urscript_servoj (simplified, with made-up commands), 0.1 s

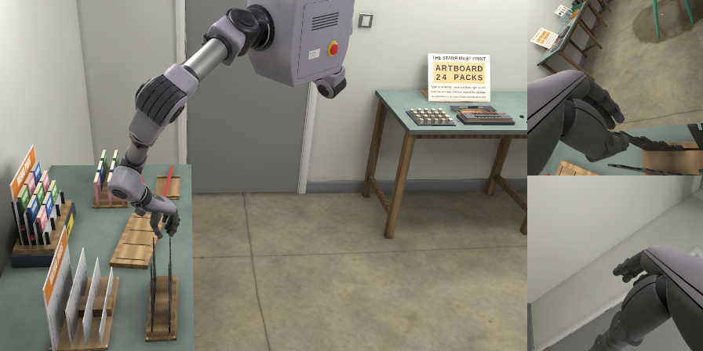R joints 9 26 132 11 -69 0, 537 -354 622, 55 -21 -80, 83 24 51, 96, tips 15 -12 123, 26 105 124, 5 106 125, -16 106 122, -40 102 103. L joints -57 70 101 109 -50 -126, 72 464 245, 1 -1 -100, 24 97 -1, 16, tips 15 -31 124, 22 -63 126, 5 -62 125, -12 -63 122, -32 -64 110. Torso joints 790. Base. Camera -964 1237 1189, 57 -66 -50, -73 -68 6
right: servoj([0.1506, 0.4488, 2.3024, 0.1979, -1.2012, 0.0012])
right: rq_move(0)
right: set_thumb([0.015, -0.012, 0.123])
right: set_index([0.026, 0.105, 0.124])
right: set_middle([0.005, 0.106, 0.125])
right: set_ring([-0.016, 0.106, 0.122])
right: set_little([-0.040, 0.102, 0.103])
left: servoj([-0.9870, 1.2173, 1.7698, 1.8959, -0.8721, -2.2056])
left: rq_move(212)
left: set_thumb([0.015, -0.031, 0.124])
left: set_index([0.022, -0.063, 0.126])
left: set_middle([0.005, -0.062, 0.125])
left: set_ring([-0.012, -0.063, 0.122])
left: set_little([-0.032, -0.064, 0.110])
set_torso([0.790])
set_base([0.000, 0.000, 0.0000])

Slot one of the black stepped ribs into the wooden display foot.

left: servoj([-0.9750, 1.1340, 1.7061, 1.7116, -1.0373, -2.3973])
left: rq_move(211)
left: set_index([0.022, -0.062, 0.126])
left: set_little([-0.031, -0.064, 0.110])
set_base([0.000, 0.000, 0.0003])
